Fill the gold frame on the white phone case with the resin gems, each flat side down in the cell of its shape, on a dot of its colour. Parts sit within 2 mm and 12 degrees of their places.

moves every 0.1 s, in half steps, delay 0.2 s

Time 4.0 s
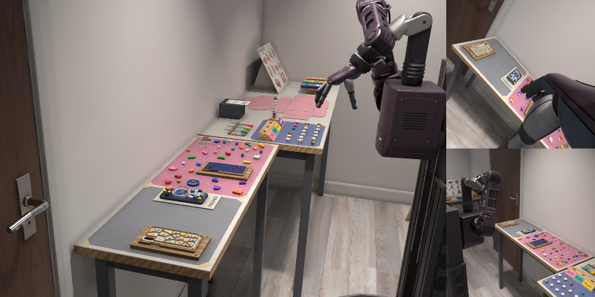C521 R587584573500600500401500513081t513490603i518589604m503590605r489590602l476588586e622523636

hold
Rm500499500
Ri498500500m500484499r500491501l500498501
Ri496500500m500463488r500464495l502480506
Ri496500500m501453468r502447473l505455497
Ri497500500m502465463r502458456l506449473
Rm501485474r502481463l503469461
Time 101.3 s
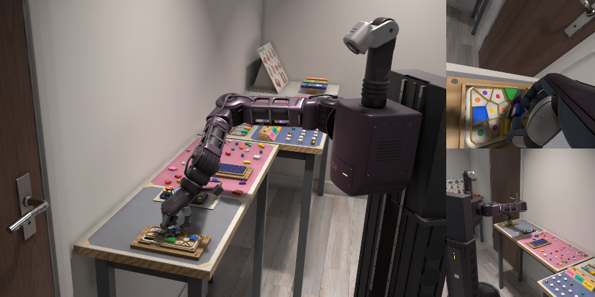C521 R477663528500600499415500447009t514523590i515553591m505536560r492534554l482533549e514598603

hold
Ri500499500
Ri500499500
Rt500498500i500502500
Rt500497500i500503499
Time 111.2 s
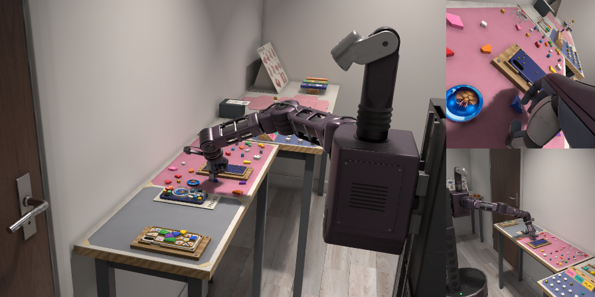C521 R501668627501600499528500596016t514520590i514559591m505536562r492534555l482533550e555598584

R500498498
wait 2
R500502498
R500504498
R500504498
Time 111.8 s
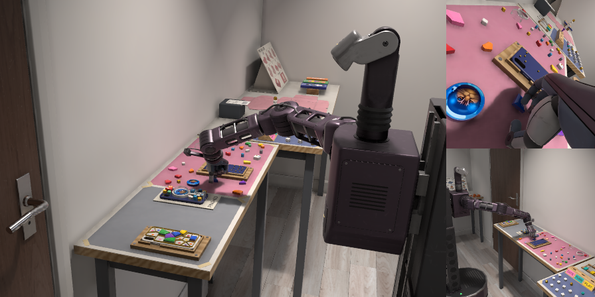C521 R501669627501600499528500596016t514520590i514559591m505536562r492534555l482533550e555599584

hold
R499500494
R498500491
R496500489i499500501
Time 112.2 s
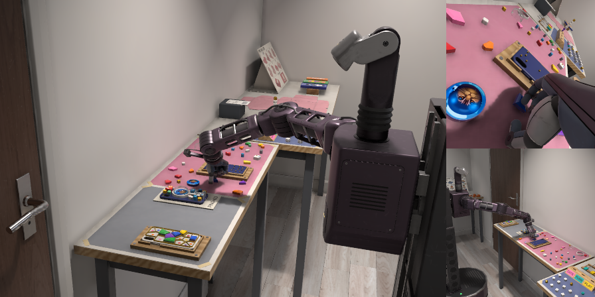C521 R501669627501600500528500596015t514520590i514559591m505536562r492534555l482533550e554599584

R495500487
R495500487
R493500486i499501501
R493500486
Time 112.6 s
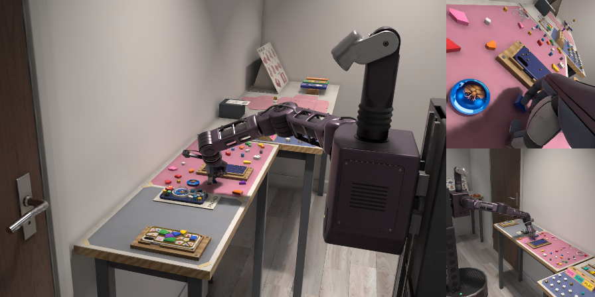C521 R500669624501600500528500596015t514520590i514559591m505536562r492534555l482533550e554599583

R495500485
R496500487
R498500491
Ri499501501
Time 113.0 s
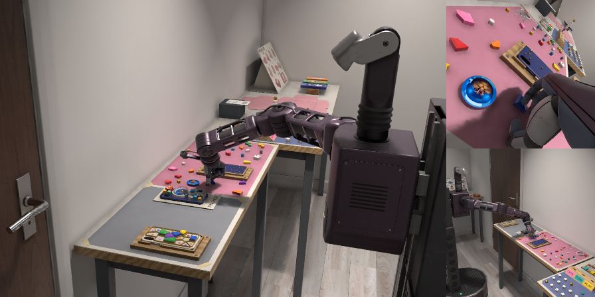C521 R499669622501600500528500596015t514520590i514559591m505536562r492534555l482533550e553599583

R501500496
R501492496
R500486498e502484500
R503480505e500484502
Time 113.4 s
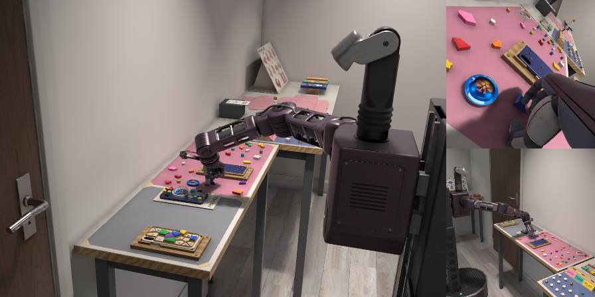C521 R498669621501600500528500596016t514520590i514560592m505536562r492534555l482533550e553599583

R504480509i500499499e500486502
R507482516e502490502
R506482520
R506488520
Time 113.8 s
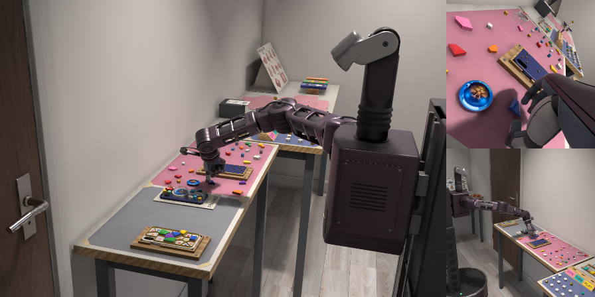C521 R499665624501600499528500596016t514520590i514560592m505536562r492534555l482533550e553595583

R505494513
R505498505502500500500
hold
R500498498
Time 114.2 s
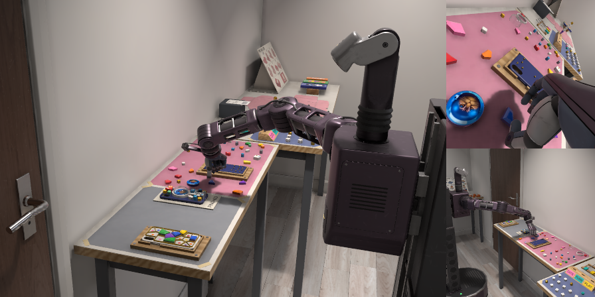C521 R500664627501600500528500596016t514520590i514559591m505536562r492534555l482533550e554595584

hold
hold
R501484496
R501470494500500502500
R500466490
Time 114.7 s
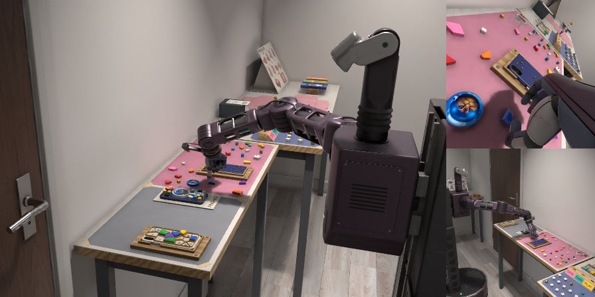C521 R500664627501600500528500596016t514520590i514559591m505536562r492534555l482533550e554595584

R498474481
R496498479
R495520476500498500500
R497530483
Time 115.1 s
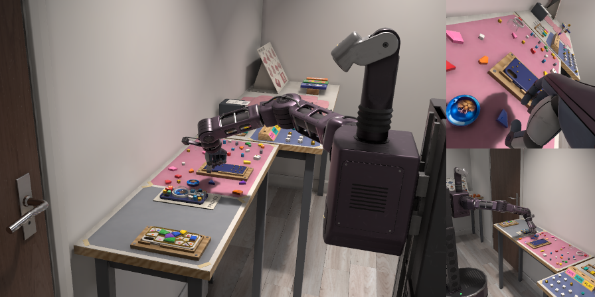C521 R499658625500600500528500596016t514520590i514559591m505536562r492534555l482533550e556593584

R500526492
R501514496
hold
hold
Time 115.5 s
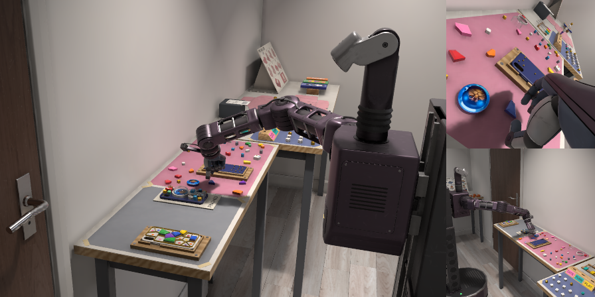C521 R498664622500600500527500596016t514520590i514559591m505536562r492534555l482533550e554595584

hold
R500500498
R500502498
R501512496
R501520494
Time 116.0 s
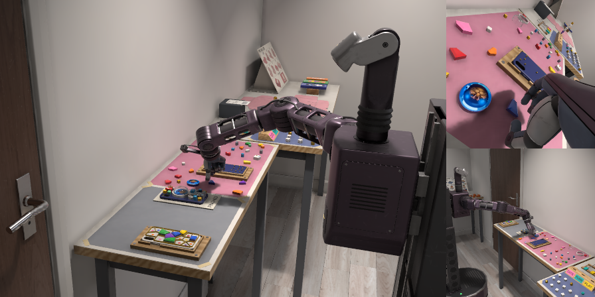C521 R498664622500600500527500596016t514520590i514559591m505536562r492534555l482533550e554595584

R501520496
R500512498
R500506498
hold
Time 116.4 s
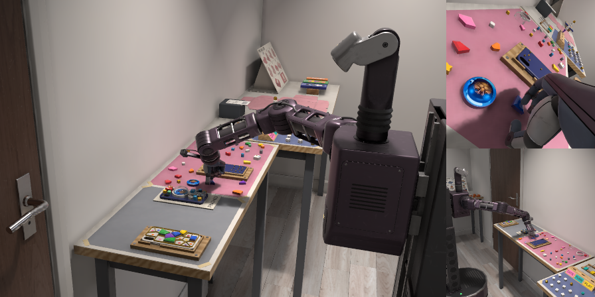C521 R498668622500600500527500596016t514520590i514559591m505536562r492534555l482533550e553597583

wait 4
R502496498
hold
R502498498
hold
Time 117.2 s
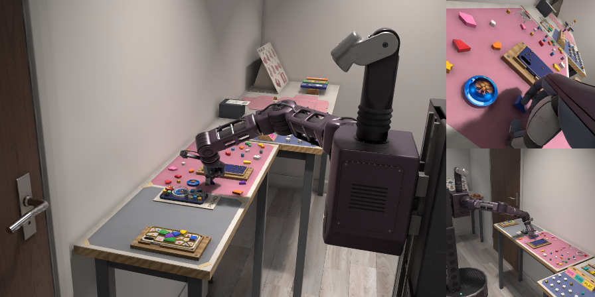C521 R498668622500600500527500596016t514520590i514559591m505536562r492534555l482533550e553597583

hold
R502502498
R502504498
hold
hold
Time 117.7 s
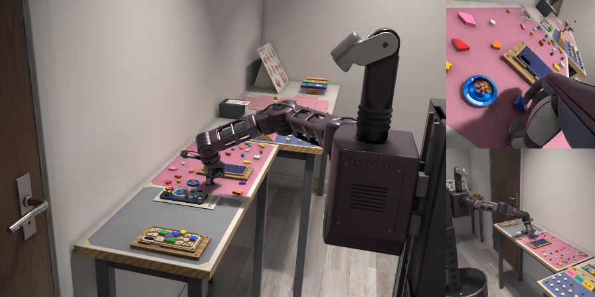C521 R499669622500600500527500596016t514520590i514559591m505536562r492534555l482533550e553598583

R496500497
R495500497
R492500498
R490500500i500501501
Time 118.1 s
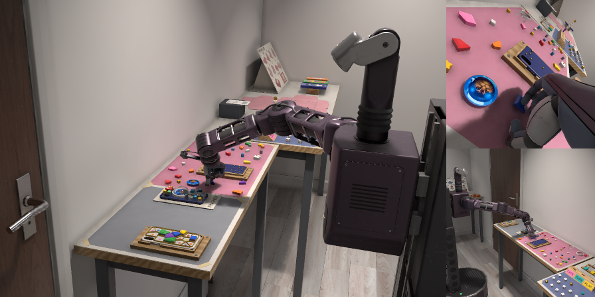C521 R498669622500600500527500596015t514520590i514559591m505536562r492534555l482533550e553598583

R488500500
R488500500
R492500500
R494500499
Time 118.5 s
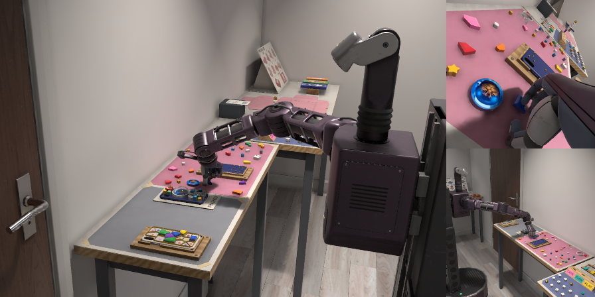C521 R495669622500600500527500596016t514520590i514559591m505536562r492534555l482533550e550599582

hold
hold
R500492498e498492500
R500484500500500498500i499501501e496490499
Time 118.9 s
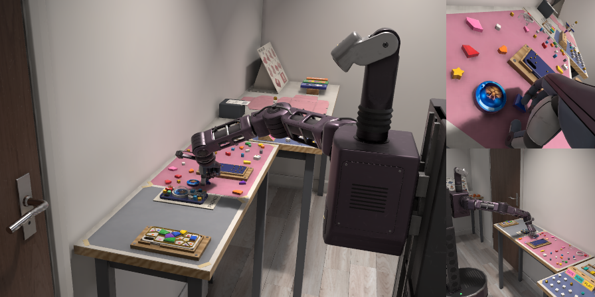C521 R495669622500600500527500596016t514520590i514559591m505536562r492534555l482533550e549599581

R503480505e504488501
R506480509
R507480516i500499499
R508484520
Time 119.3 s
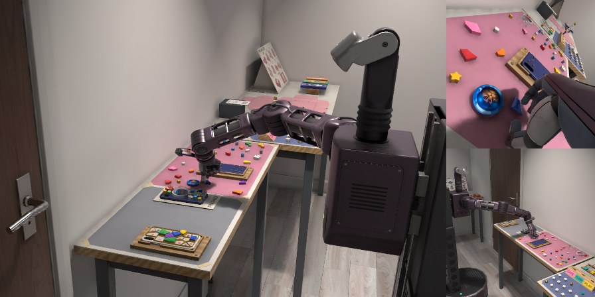C521 R495666623501600500527500596016t514520590i514560592m505536562r492534555l482533550e549597581

R509488518
R506494511
R503496507
R502498500502502500500
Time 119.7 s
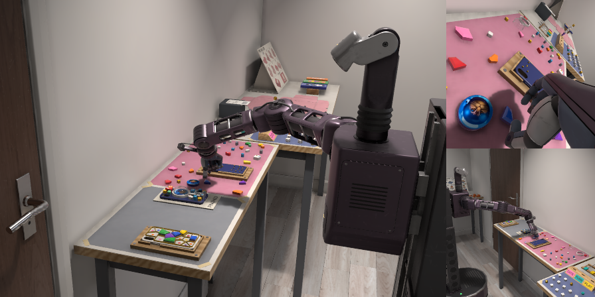C521 R496664627501600500527500596016t514520590i514559591m505536562r492534555l482533550e550596582

hold
R501500496500500500500
hold
hold
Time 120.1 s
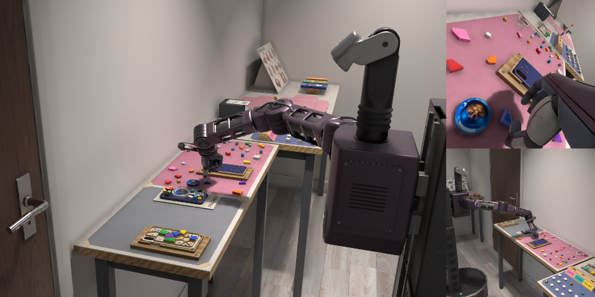C521 R496664628501600500528500596016t514520590i514559591m505536562r492534555l482533550e550596582

R500510498500494500500
R500522498500488502500
R501528496500486502500
R499524496500488500500
R500520498500492500500
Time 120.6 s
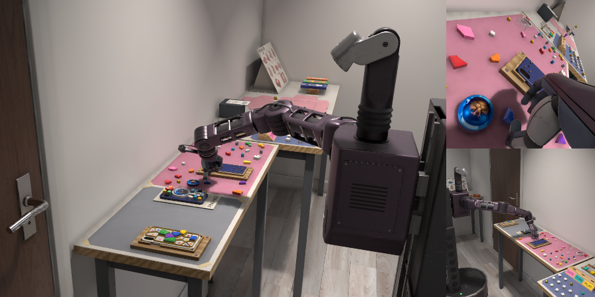C521 R496667628500600500522500598016t514520590i514559591m505536562r492534555l482533550e551598582

R500514498
hold
R500500498
hold
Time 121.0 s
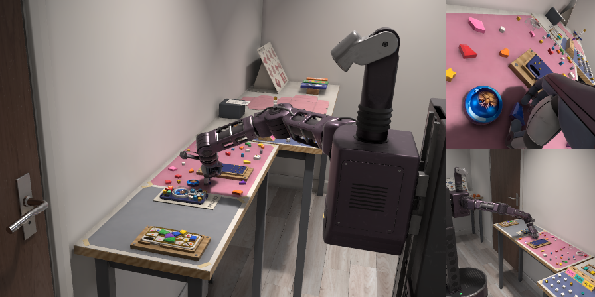C521 R496671628500600500517500598016t514520590i514559591m505536562r492534555l482533550e551600582

hold
Rt501505500i501495500
hold
Ri501495500
Ri500495500
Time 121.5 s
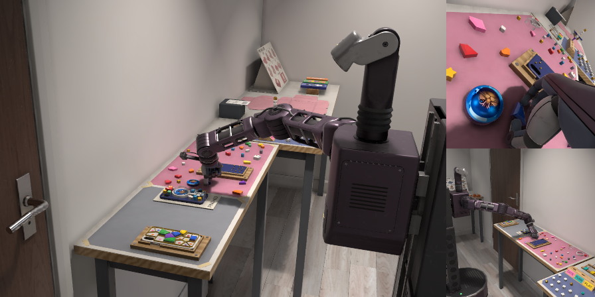C521 R496672628500600500517500598011t514523590i515556591m505536562r492534555l482533550e551600582

Rt500498500i500499500
Rm500500499r500500499l500500499
hold
Rt500502500i500498500m500500498r500500498
hold
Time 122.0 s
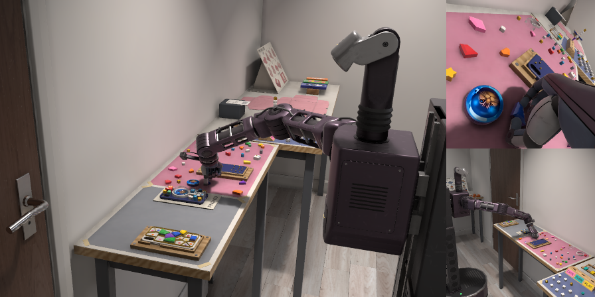C521 R496671628500600500517500598011t514522590i515554592m506536562r492534555l482533549e551600582

Rl500500499
Ri500498499
R500496498
R501480496
R501458494502496500500t500501499
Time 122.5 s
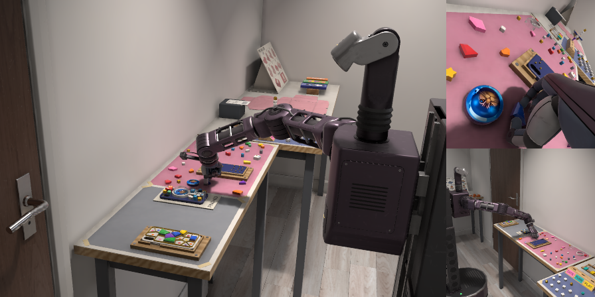C521 R496671628500600500517500598009t514523591i515553592m506536560r492534553l482533548e551600582

R497438483502486500500
R492432470500474500500
R485446450500456500500e538462516
R480468437500442500500e540468514
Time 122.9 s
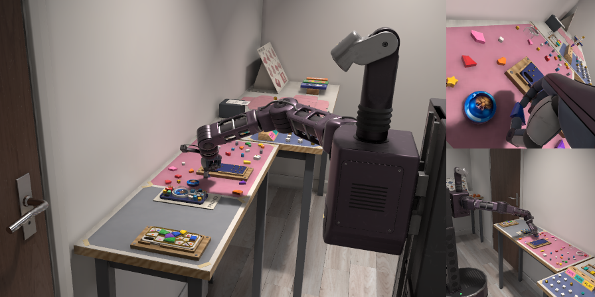C521 R495660625500600500508500600009t514523590i515553592m506536560r492534553l482533548e556594585

R478486426500434500500
R476494424500432500500
R474498424498432500500
R474498424498432500500
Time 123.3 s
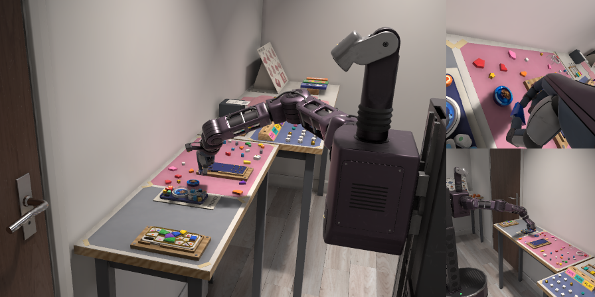C521 R490656611500600501463499593009t514523590i515553592m506536560r492534553l482533548e564590587

R474498424500430500500
R474498424500430500500e510494502
R474500424498430500500e500494500
R474500424498432502500e496496499
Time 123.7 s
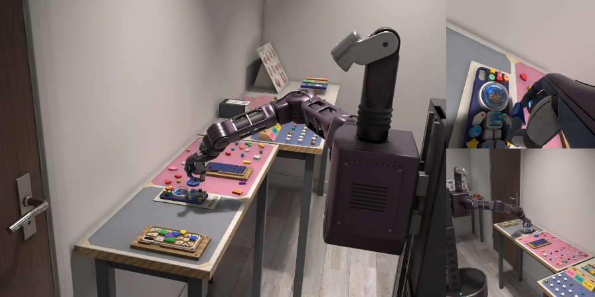C521 R485656595500600501423500564009t514523590i515553592m506536560r492534553l482533548e566589588

R476500424500432502500e491494496
R476498424500430500500
R476498426500432500500
R474496424498432500500
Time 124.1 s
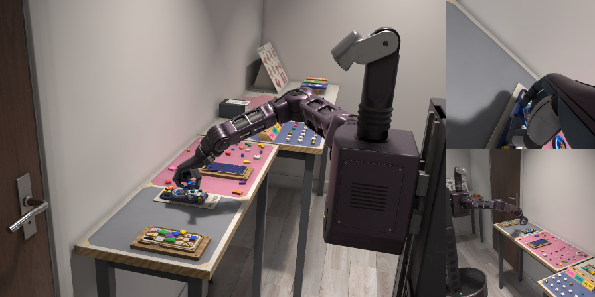C521 R479657579500600501402500519009t514523590i515553592m506536560r492534553l482533548e564588587

R474500424500432500500
R474498424500430500500
R476500424500430500500
R476500424500430502500
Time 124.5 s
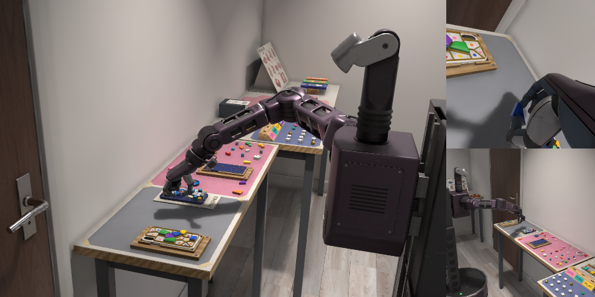C521 R474656564500600500405500470009t514523590i515553592m506536560r492534553l482533548e556589585

R476500424500430502500
R474498424500430500500e440528464
R474500424500430500500e435526456
R476504426500434500500e434526450
